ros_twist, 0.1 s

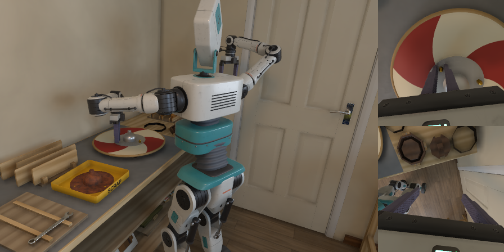R 316 -478 359, 0 0 -100, 0 -100 0, 128. L 523 220 43, 0 0 -100, 76 -65 0, 20. Base. Camera -810 904 684, 68 -64 -35, -67 -74 5

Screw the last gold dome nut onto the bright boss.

right_twist: {linear: {x: 0.000, y: 0.000, z: 0.000}, angular: {x: 0.00, y: 0.00, z: 0.00}}
right_gripper: {position: 0.128}
left_twist: {linear: {x: 0.000, y: 0.000, z: 0.000}, angular: {x: -0.01, y: 0.00, z: 2.18}}
left_gripper: {position: 0.020}
cmd_vel: {linear: {x: 0.000, y: 0.000}, angular: {z: 0.00}}
